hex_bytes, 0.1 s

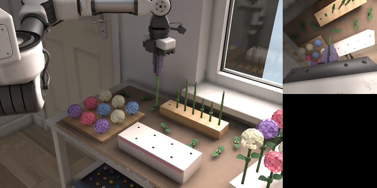R 56 418 929, -1 100 1, 60 1 -80, 5. Base. Camera 1408, 0 48 88, 100 0 0

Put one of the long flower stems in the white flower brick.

6F98567C3800800800FEF800800800
